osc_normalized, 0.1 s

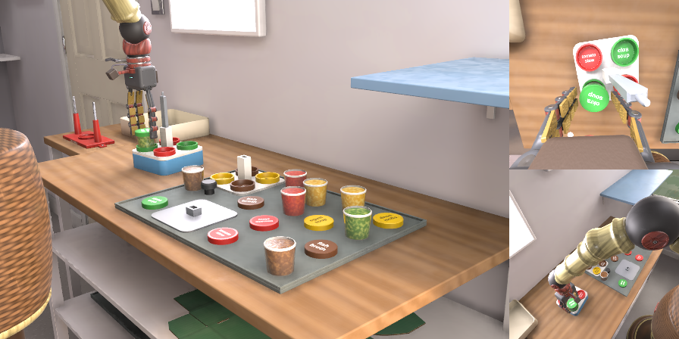R 606 271 907, 0 0 -100, 1 -100 0, 71. Base. Camera -173 -1149 1259, 61 74 -29, 76 -64 -4

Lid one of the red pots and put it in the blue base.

[-0.001, -0.002, 0.019, 0.000, 0.000, 0.000, -0.08, 0.000, 0.000, 0.000]
